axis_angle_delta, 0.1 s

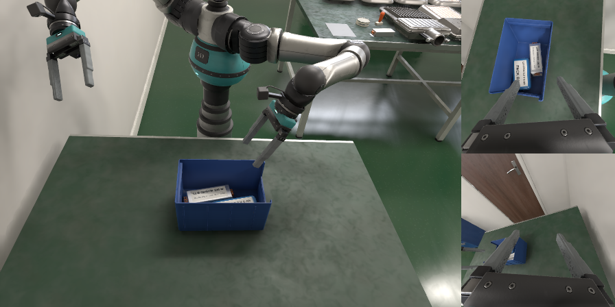R 563 93 329, 41 75 -52, 60 -65 -47, 80. L 284 408 173, 43 -26 -87, -53 -85 -1, 80. Camera 793 753 737, -56 -46 -69, -68 73 7

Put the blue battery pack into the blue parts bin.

right position: 0.0 0.0 0.0
left position: -0.7 -0.8 0.2; rotation: -0.83 0.35 -0.43 0.4
